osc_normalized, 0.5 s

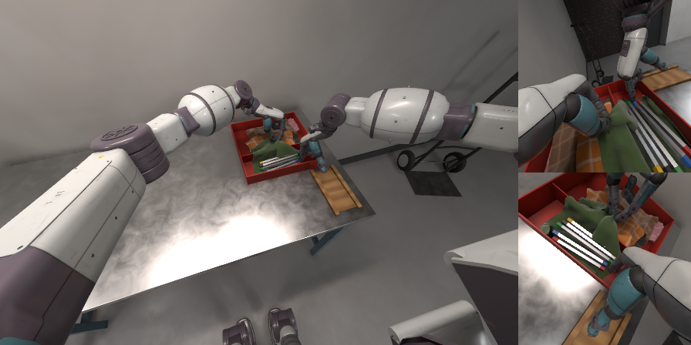R 579 -356 57, -49 -5 -87, 85 18 -49, 85, tips 21 -14 152, 21 130 152, 9 54 93. L 743 -252 81, -30 -15 -94, -9 99 -13, 0, tips 20 -48 151, 25 -66 153, 8 -56 79. Base. Head -14 54. Camera 163 -18 673, 56 -14 -81, -25 -97 0

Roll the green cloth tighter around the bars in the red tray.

[-0.052, 0.001, 0.000, 0.000, 0.000, 0.000, -0.43, 0.000, 0.000, 0.000, 0.000, 0.000, 0.000, 0.000, 0.000, 0.000, 0.000, 0.000, 0.000, 0.000, 0.000, 0.000, 1.00, 0.000, 0.000, 0.000, 0.000, 0.000, 0.000, 0.000, 0.000, 0.000, 0.000, 0.000, 0.000, 0.000, 0.000]
